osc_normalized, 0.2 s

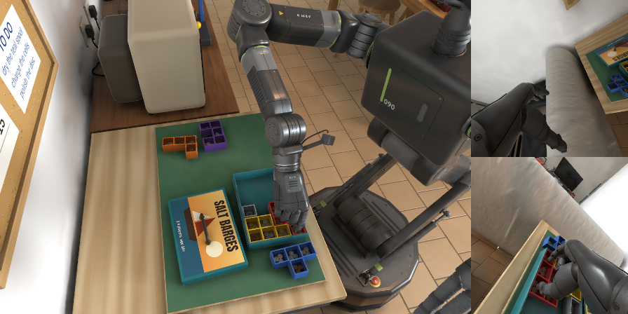R 448 41 44, 4 -1 -100, 32 95 1, 30, tips 14 16 124, 15 78 125, 6 43 72, -10 41 61, -21 39 57. L 437 357 282, 0 0 -100, -100 0 0, 96, tips 15 12 123, 21 -106 124, 4 -106 125, -13 -107 122, -28 -104 102. Base. Camera 779 348 765, -32 -57 -76, -87 50 0

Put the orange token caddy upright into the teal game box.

[0.014, -0.042, 0.134, -0.001, 0.003, -0.056, 0.37, 0.000, 0.000, 0.000, 0.000, 0.000, 0.000, 0.000, 0.001, 0.007, 0.000, -0.001, 0.008, 0.000, 0.003, 0.008, 0.000, 0.000, 0.000, 0.000, 0.000, 0.000, -1.00, 0.000, 0.000, 0.000, 0.000, 0.000, 0.000, 0.000, 0.000, 0.000, 0.000, 0.000, 0.000, 0.000, 0.000, 0.000, 0.000, 0.000, 0.000]
